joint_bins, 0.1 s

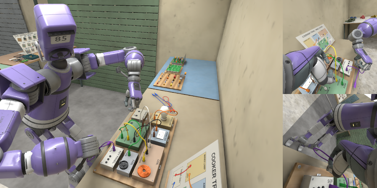R joints 92 64 -83 114 120 -71 -130, 353 -139 46, 19 47 -86, -93 37 0, 0, tips 17 40 106, 19 50 108, 6 43 69, -10 41 61. L joints 125 46 -89 114 97 -51 32, 457 8 224, -25 -27 -93, -73 68 0, 13, tips 17 -27 107, 17 -67 108, 7 -44 74, -10 -40 66. Torso joints 402. Base. Camera 744 -580 694, -30 81 -50, 94 35 1

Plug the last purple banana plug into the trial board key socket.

132 130 130 131 131 125 132 0 128 129 128 128 127 128 128 127 127 128 128 127 128 128 128 128 128 128 128 36 128 128 128 128 128 128 128 128 128 128 128 128 128 128 128 128
